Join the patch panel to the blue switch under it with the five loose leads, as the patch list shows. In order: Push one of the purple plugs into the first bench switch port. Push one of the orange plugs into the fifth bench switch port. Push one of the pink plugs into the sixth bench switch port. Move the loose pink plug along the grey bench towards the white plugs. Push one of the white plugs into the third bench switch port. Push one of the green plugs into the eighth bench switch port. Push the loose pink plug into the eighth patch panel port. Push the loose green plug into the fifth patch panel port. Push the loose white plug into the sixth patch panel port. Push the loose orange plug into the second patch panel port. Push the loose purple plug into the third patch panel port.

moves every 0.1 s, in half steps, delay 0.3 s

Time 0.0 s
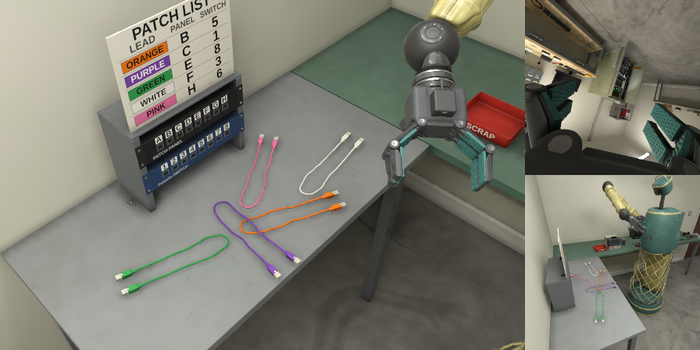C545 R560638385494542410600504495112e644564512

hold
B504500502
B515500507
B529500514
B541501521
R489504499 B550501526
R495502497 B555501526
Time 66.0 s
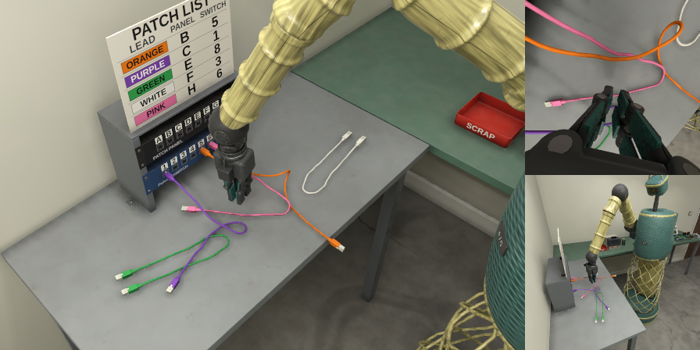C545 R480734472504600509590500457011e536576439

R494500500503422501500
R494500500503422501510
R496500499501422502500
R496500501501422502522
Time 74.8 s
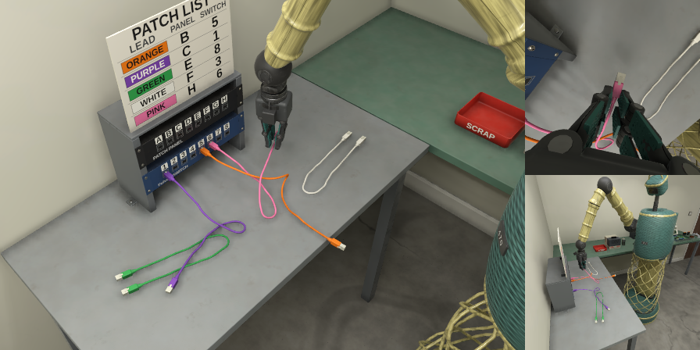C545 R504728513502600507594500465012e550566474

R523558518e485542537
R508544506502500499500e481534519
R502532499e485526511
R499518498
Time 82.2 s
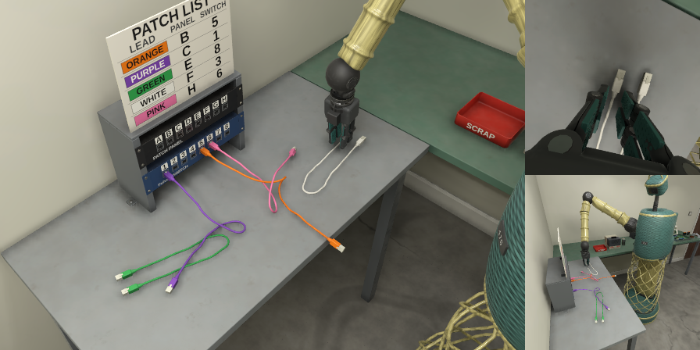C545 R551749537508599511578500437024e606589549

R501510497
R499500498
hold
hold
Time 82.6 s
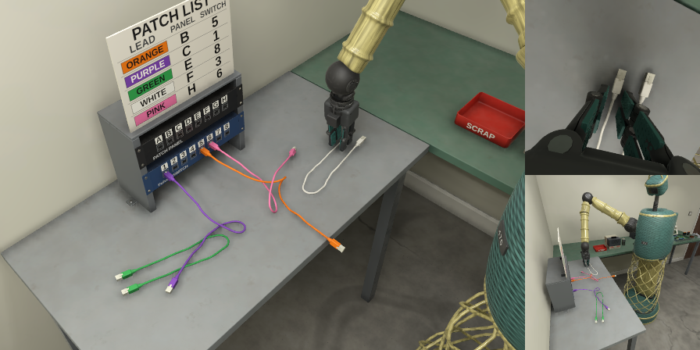C545 R551751537508599511578500437024e604590549

hold
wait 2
R500500500500500500476
hold
hold
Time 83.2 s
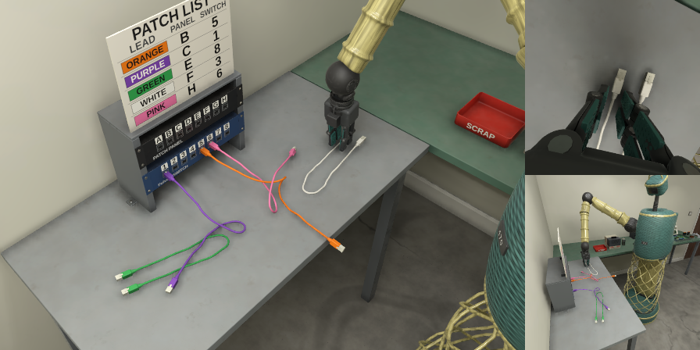C545 R551751537508599511578500437024e604590549

hold
hold
hold
R499488498
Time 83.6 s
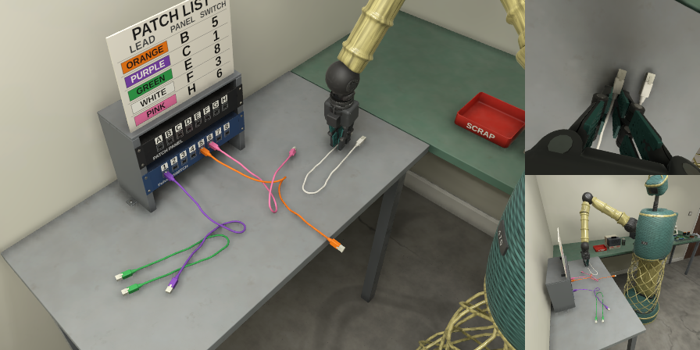C545 R551751537508599511578500437012e604590549

R499474496
R491460492e518476492
R480448485e518474490
R469434476500498500500e515466482
R460422469500492500500e513460477
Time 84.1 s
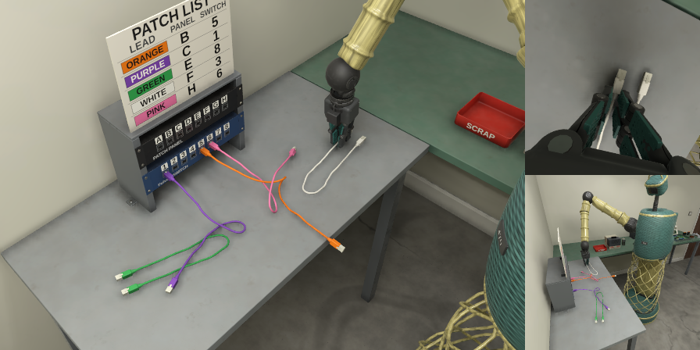C545 R551747537508599511578500437012e605588548

R451416459499482498500e507462477
R443420449499474498500e496468476
R438432440500462500500e486476477
R436444435500452500500e479484480
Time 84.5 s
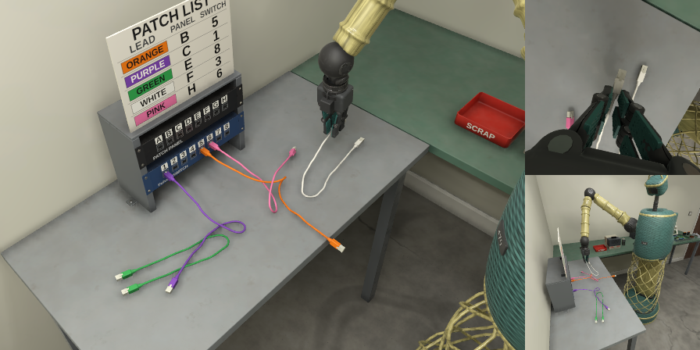C545 R543732531507599511581501441012e609580545

R433452431500448500500e470488480
R431458430498446501500e465494482
R429466433498444501500e461498483
R426472436499444503500e457504485
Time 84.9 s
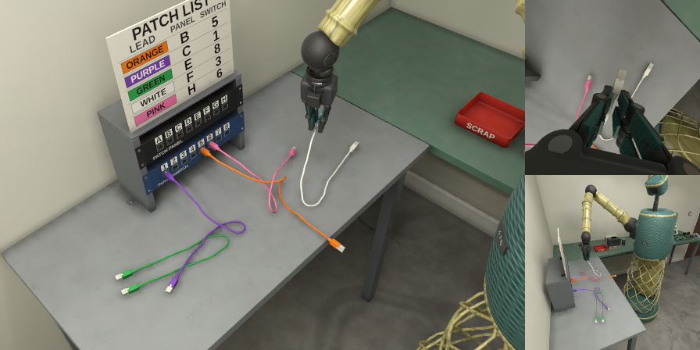C545 R530718518505599513595500468012e606574539

R422480437499444503500e451510485
R422486437499444503500e446514484
R419492440499444503500e442518483
R418496443498444501500e439522482
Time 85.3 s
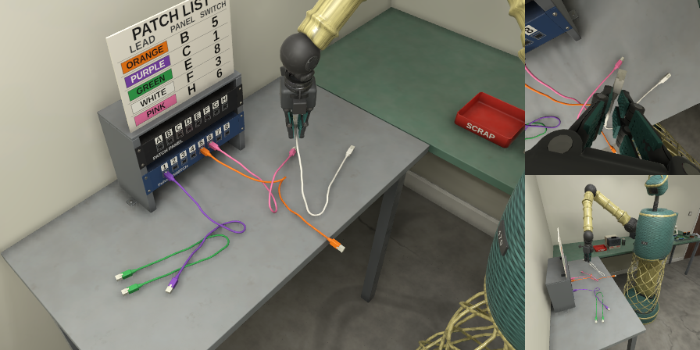C545 R514710503499599514600500510012e597573535

R414502444498446501500e437528481
R408506444499450503500e432532478
R403510448499460503500e425534472
R400516451501472502500e419536464
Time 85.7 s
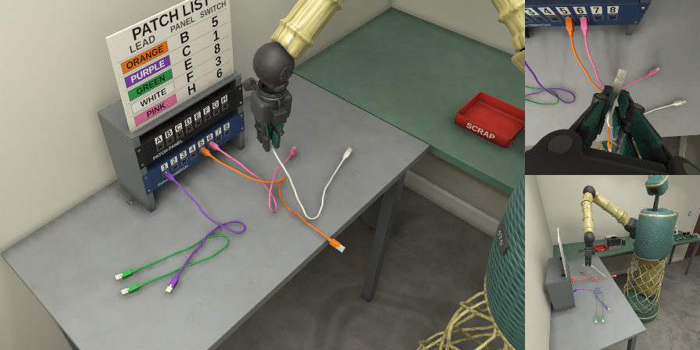C545 R496709490494599511587499550012e584577530

R398530460501486502500e417542460
R399542474499494503500e420548461
R421554503e440552478
R444558529e460550494
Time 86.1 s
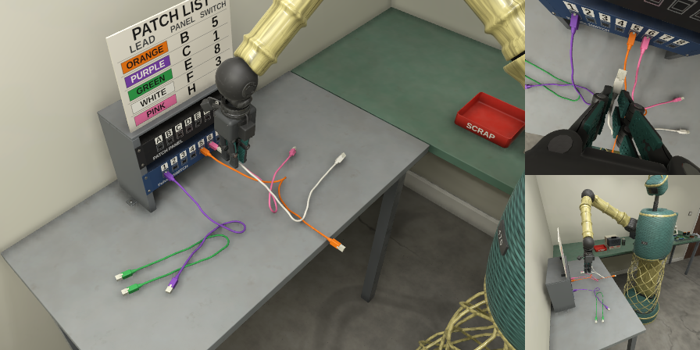C545 R475712479492599510570499571012e567584524

R462548538e476542504
R473532532e485530505
R485516518e492516503
Re498504501
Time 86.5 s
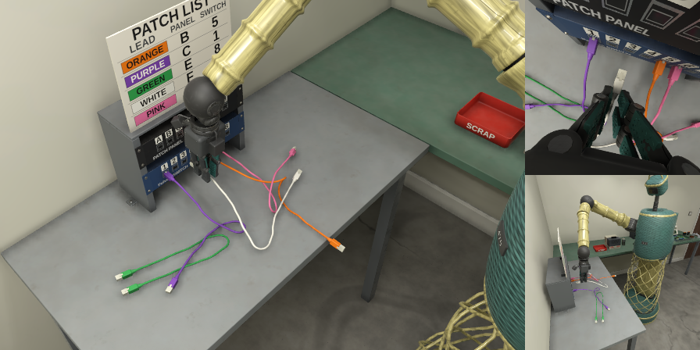C545 R459723480491599509569500572012e553595518

hold
hold
hold
hold
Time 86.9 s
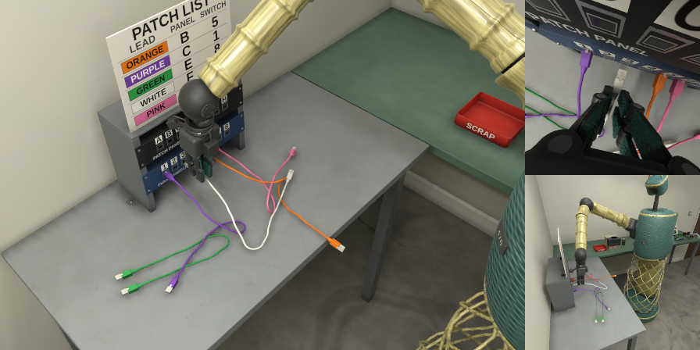C545 R456726483491599509569500572012e551599519

R501500502
hold
hold
hold
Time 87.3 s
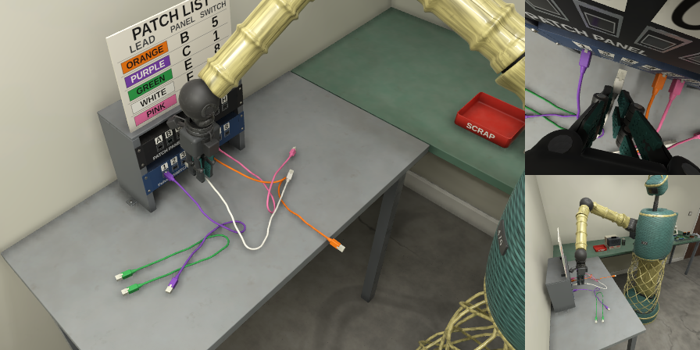C545 R457726483491599509570500572012e551599519

R497506503503500503500
R496508508506500504500
R494506508506500504500
R490502508
R490500508
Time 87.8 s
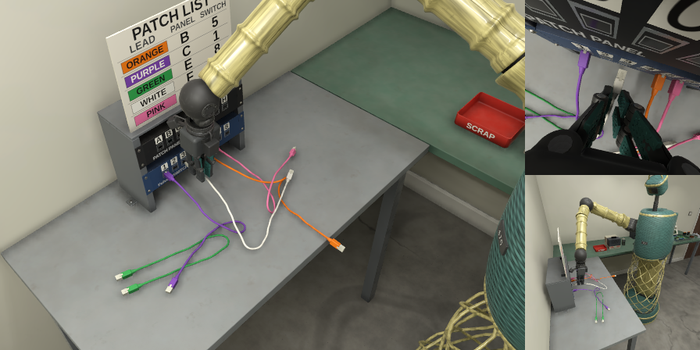C545 R456727484490599510570500572012e551599518

R490498509
R489498510
R487500513
R484500516
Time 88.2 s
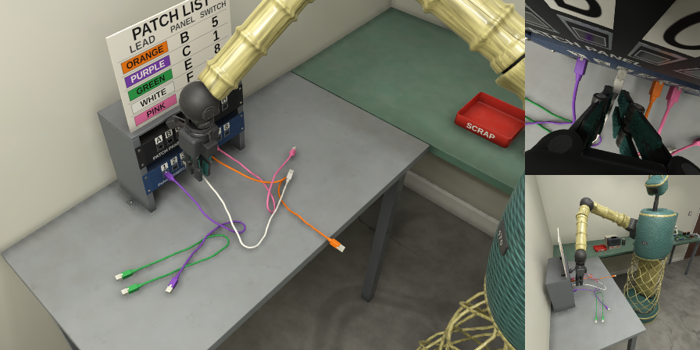C545 R454728486488599512570500572012e550599517

R481500519
hold
hold
hold
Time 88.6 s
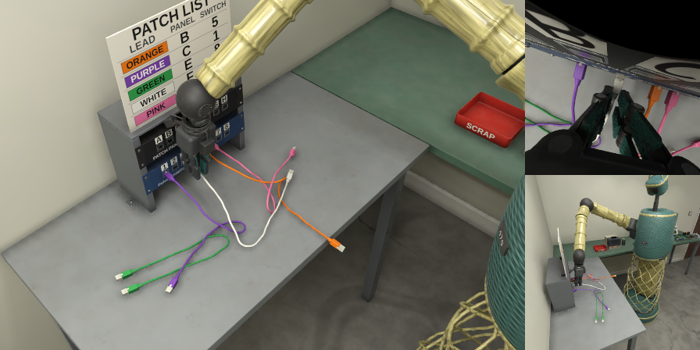C545 R453727487489599511570500572013e549600518

R494502506503500501510
R497502503e503500503
R500502500e503500503
R505494496501500502500
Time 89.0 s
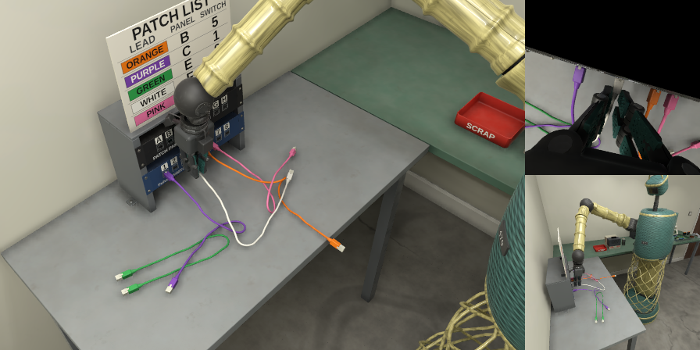C545 R452727488489599511570500572012e549601518

R510474491
R519456481501500502507
R537448460501496502500
R548448440504490505521e527444487
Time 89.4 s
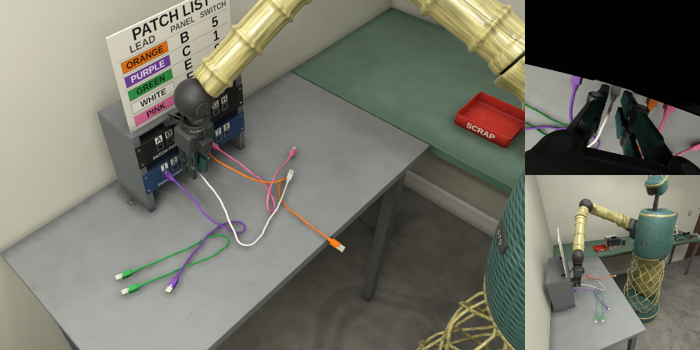C545 R452727488489599512570500572023e550601518

R524458425514478516500e510438459
R490474419524468528521e486436425
R471488430530464534500e470442402
R464496449533466536503e467454399
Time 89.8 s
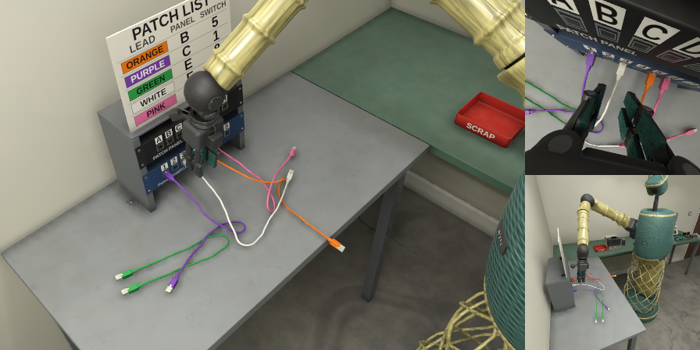C545 R459717480485598512567501574042e555591517

R458500457537466534500e460476404
R453506452540462531500e452500411
R443514441537456515500
R436520433530454496500
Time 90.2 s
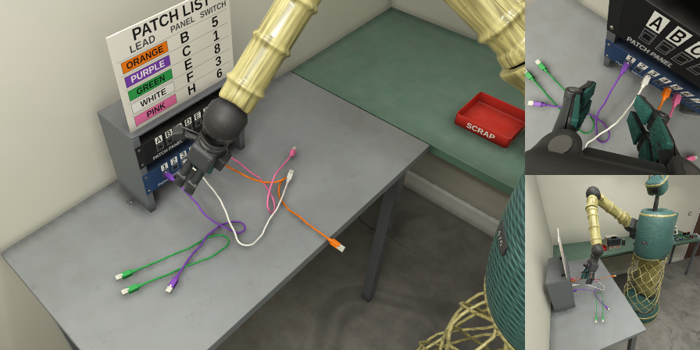C545 R454714466458587525547497588065e550578498

R447520442520460483500
R465520459505470475500
R474514473497476472500
R475514475493476471500
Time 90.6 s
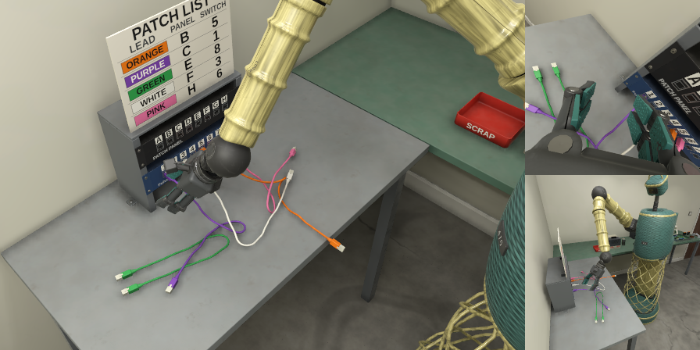C545 R442716454440574530518476596065e540579478

R476514472491476472500e487546555
R479516475489478472500e486572593
R481516481488478470500e486584593
R474526473486472469500e479604576
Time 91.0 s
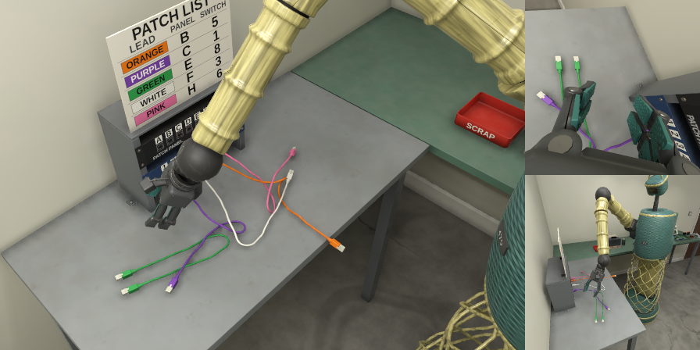C545 R436720446452585519493475596065e536582471

R465542459482464470500e466628557
R462562456483464474500e461632530
R465574463489474487500e463606495
R474576471497486497500e470578478
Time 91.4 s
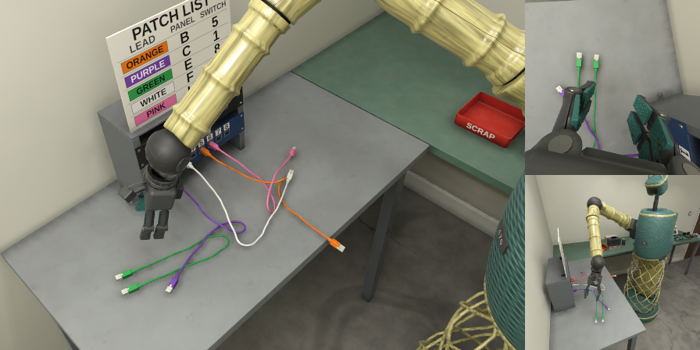C545 R431724440470595504471487595065e532600489

R482560477
R489538485
R496518495
hold
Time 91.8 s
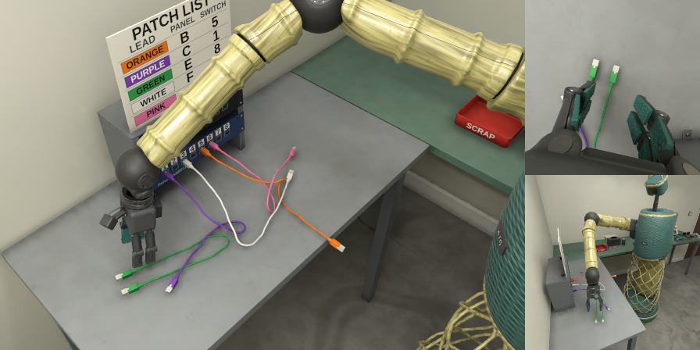C545 R424739432484598491452500588065e524624490

hold
hold
hold
R499500498500500500460
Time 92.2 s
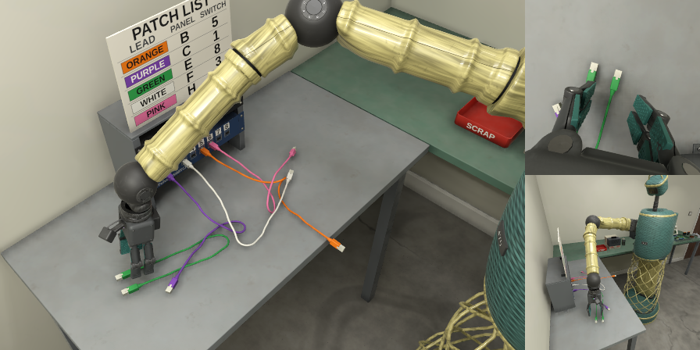C545 R422745430483598491452500588065e522627487

R497502497501500497500
R496504495502502493500
R497506491503502491500
R497508492
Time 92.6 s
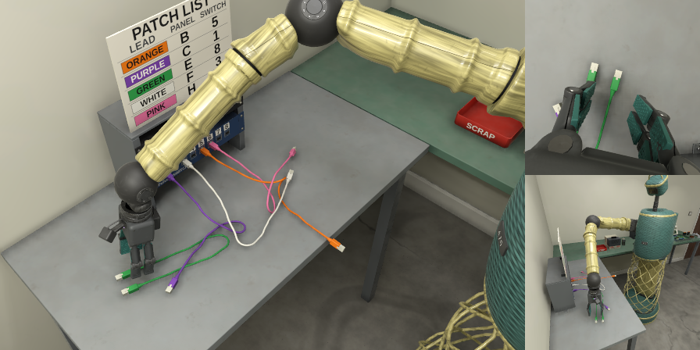C545 R422744430483598491452499588064e522627487

R499510496501500497500
R500510500
R500510500
R500510500
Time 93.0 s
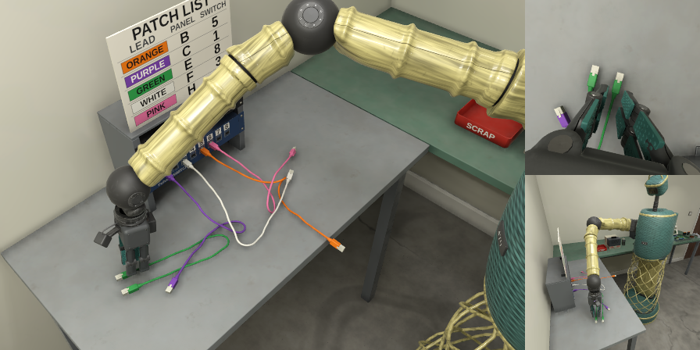C545 R421746429488599493453500588025e520630483

R502510499
R502510499
R499510498
R499508498
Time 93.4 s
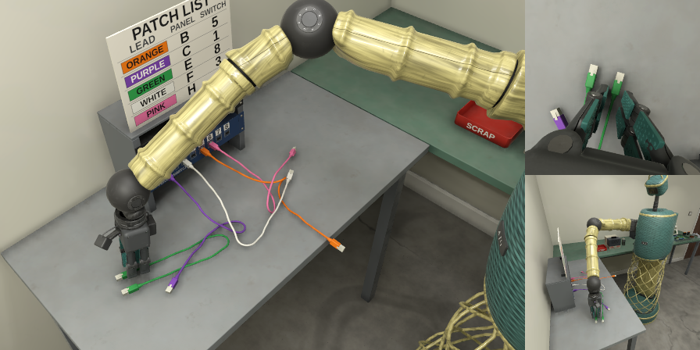C545 R421748429489599493453500588025e520631483

R501510497
R500500500
hold
R500500500
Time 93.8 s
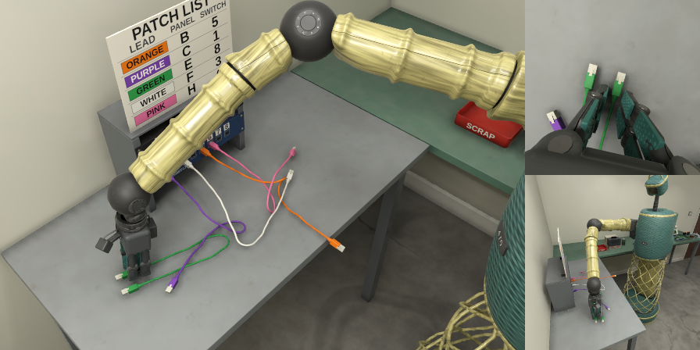C545 R421750429489599493453500588025e519633482

hold
hold
hold
R500500500500500500475
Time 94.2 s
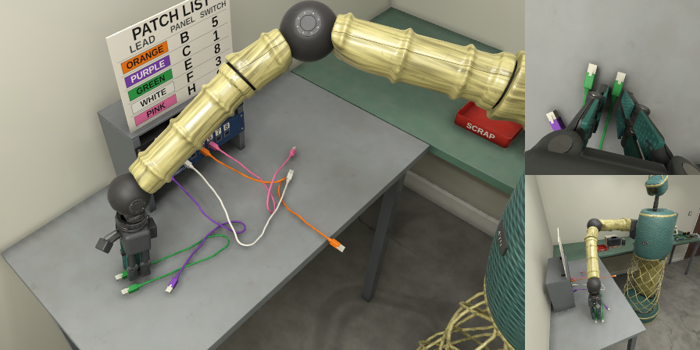C545 R421750429488599493453500588025e519632482

hold
hold
hold
hold
hold
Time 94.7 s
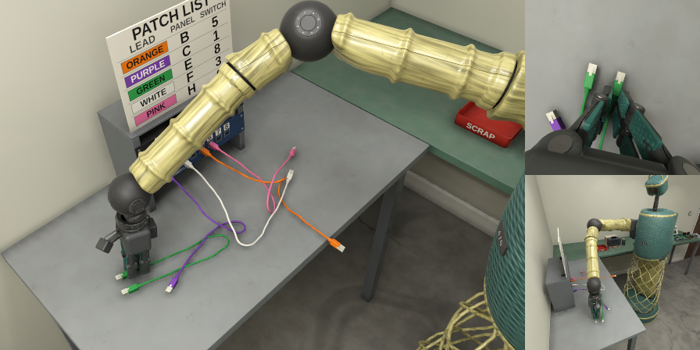C545 R421750429488599493453500588013e519633482

R499488498
R502474499
R506456504
R512442511
R517422520500502500500e521444527
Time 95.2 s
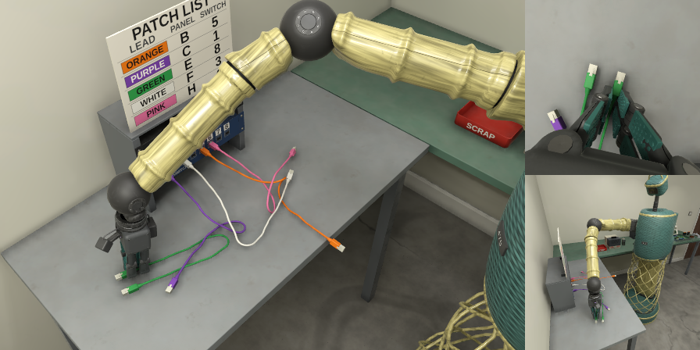C545 R421749429488599493453500588012e519632482

R523406524502504499500e530434534
R529392524500510500500e537422534
R537388524499518498500e544414532
R547390522499526498500e549410528
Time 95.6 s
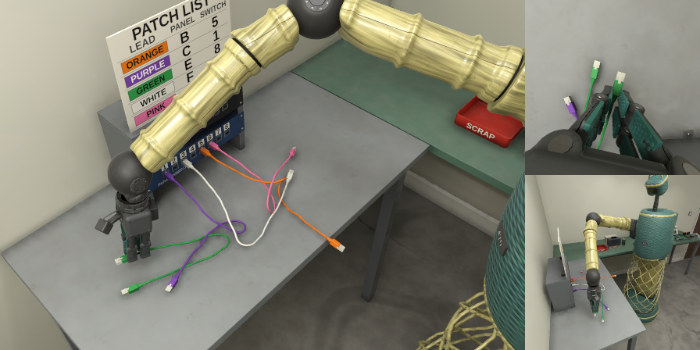C545 R424735432488599494454500589012e523622486

R556394524501534497500e557404525
R569402524501540497500e562402522
R580410524499542498500e568404520
R588422532499544498500e575408522
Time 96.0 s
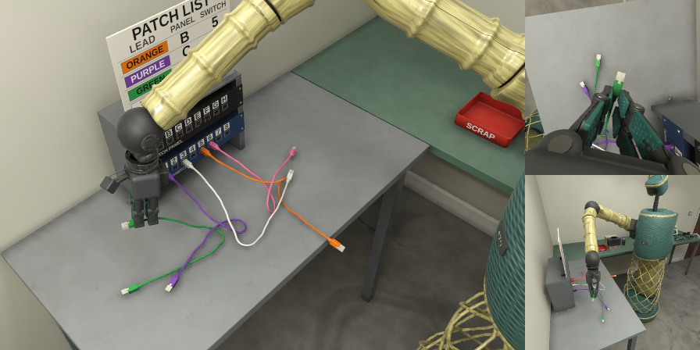C545 R433711437486599496468500595012e533604493

R592434541501546496500e578416525
R592456556501546496500e576430527
R587474572499546498500e578442533
R581494585499546498500e573456535
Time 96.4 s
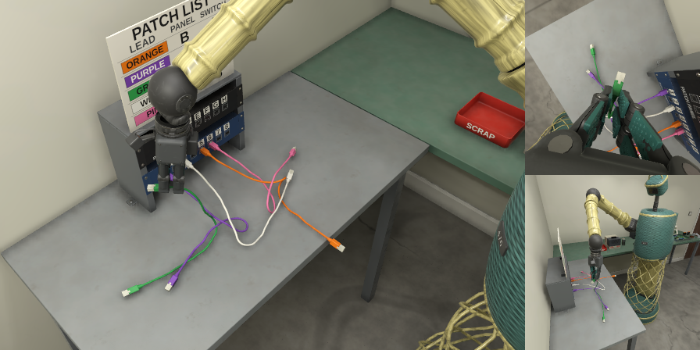C545 R451693444486599500500500600012e548582499

R577506595501546497500e566466533
R570518599501548497500e558474529
R562526600501546497500e549482528
R557534601501542497500e544490530
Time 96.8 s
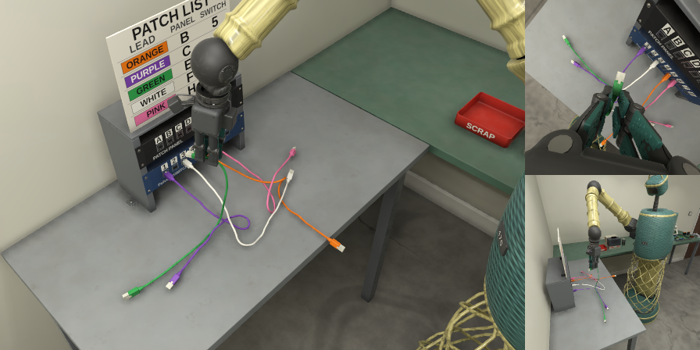C545 R469688460487599504534501594013e565569506

R553540605499534498500e538498534
R548548600500524500500e531510538
R538558595502516499500e519522540
R519576584502508499500e496536533
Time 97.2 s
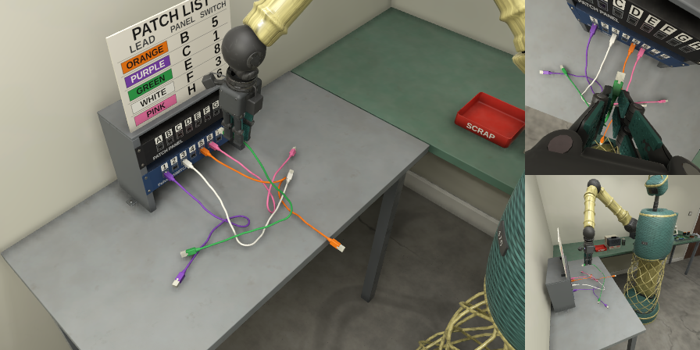C545 R482695482489599508562500579013e576565513

R500590571502504499500e473548528
R483592552e455554517
R473582534
R474562523
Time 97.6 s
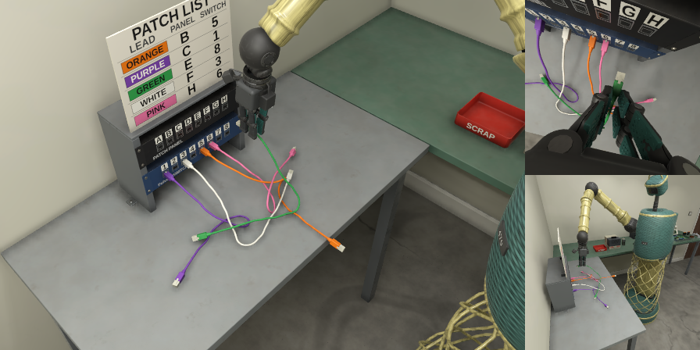C545 R489709502491599509570500572013e580570522

R477540518
R487518511
hold
hold
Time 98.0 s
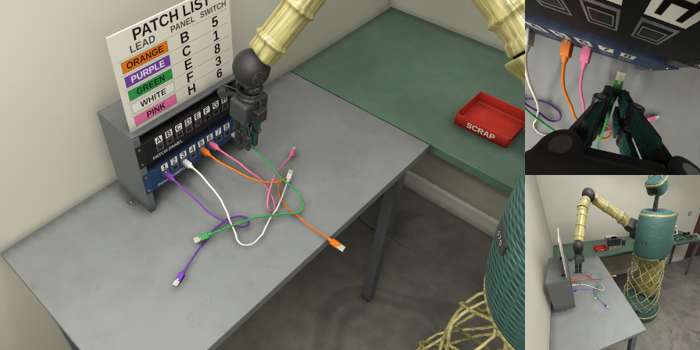C545 R484725510491599509570500572013e571581524

hold
hold
hold
R499498498
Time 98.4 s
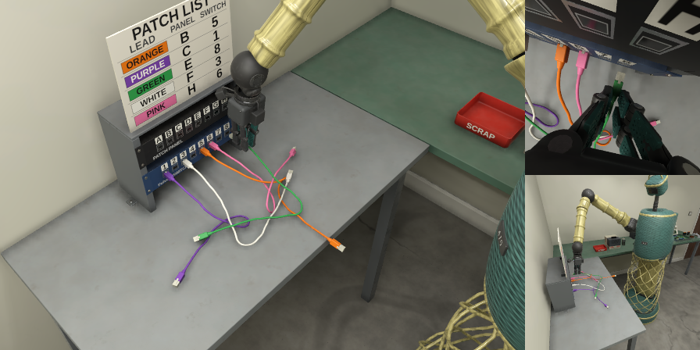C545 R483727511491599509570500572013e569583524

hold
hold
hold
R499500498
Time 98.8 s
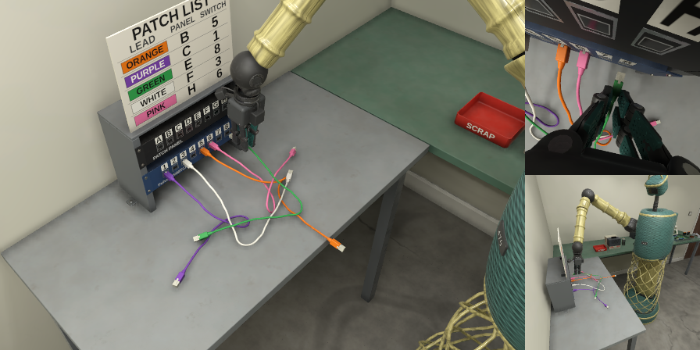C545 R483727511491599509570500572013e569583524

hold
hold
R496502506501500502500
R489506512504500505500
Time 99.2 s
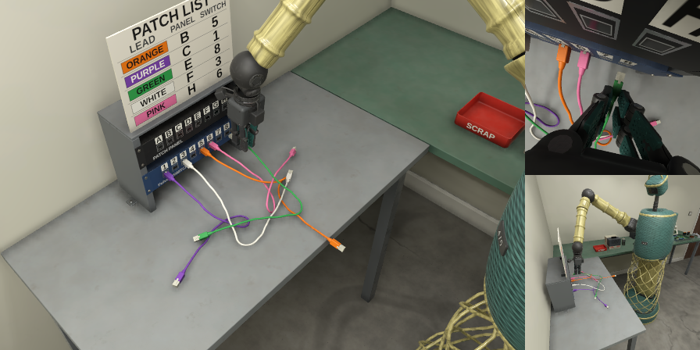C545 R482727511491599509570500572013e569583524

R489506512
R490502509
R490498509e501510510
R489498510
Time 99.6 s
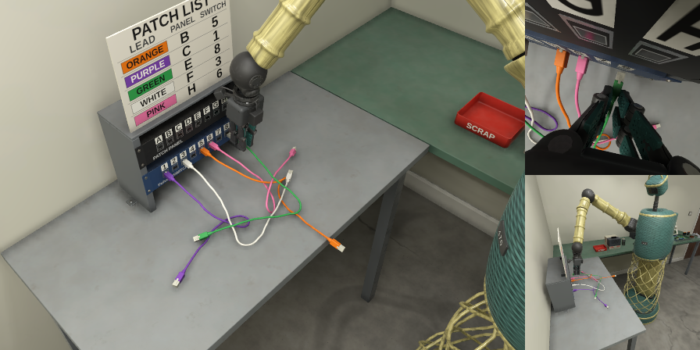C545 R481727512489599511570500572013e568583524

R485500513
R485500513
R482500516
R479502520
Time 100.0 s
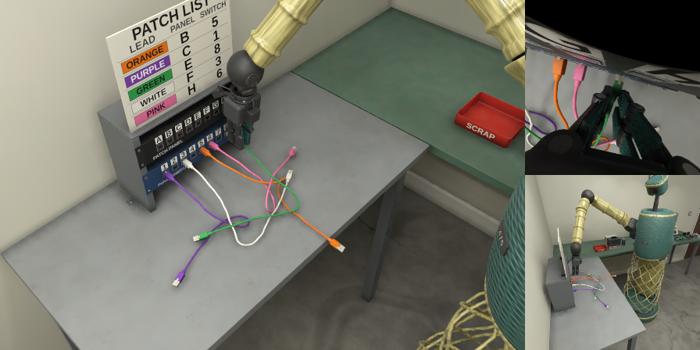C545 R479727514489599511570500572013e568585525

hold
hold
hold
R494504506503500503510
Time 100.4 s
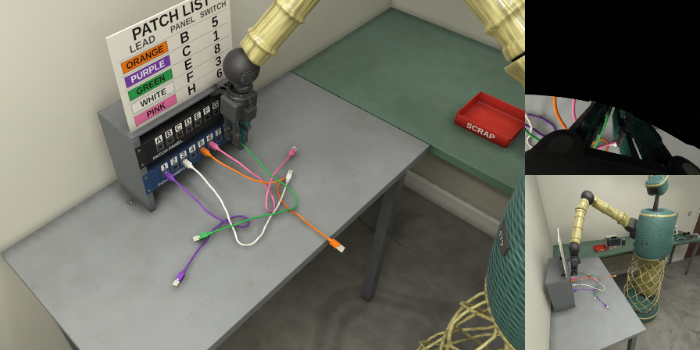C545 R477727516490599510570500572013e568586526

R497504503
R502504499
R503498495
R508476491
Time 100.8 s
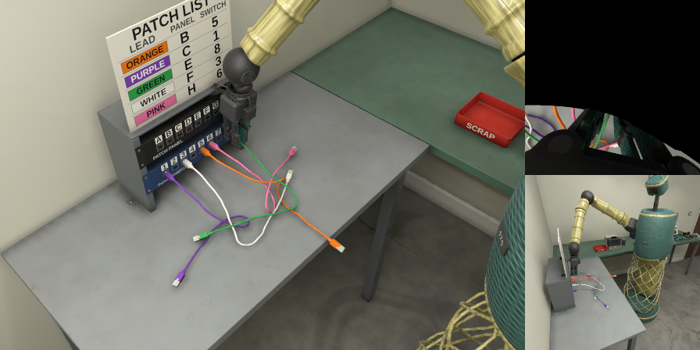C545 R477727516489599511570500572022e568586526

R517458482500500500506e525474500
R535448465503506501500e531452486
R552450453504512501514e526436464
R554460459514522504500e508426436
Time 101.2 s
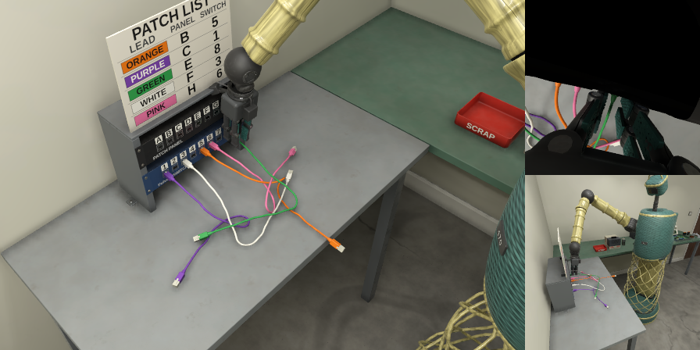C545 R478725515488599511570500572026e568584525

R549474476521532508500e486422399
R546486491527536510513e465424368
R542494507527536512500
R542498520526538515511
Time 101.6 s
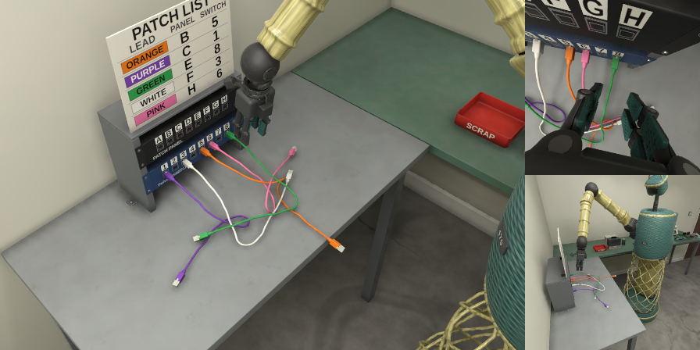C545 R489715508487597520578498562043e573571517

R547512529518544517500e453480383
R550526532508552518500e464502434
R548538531491556511500
R542544526472554505500
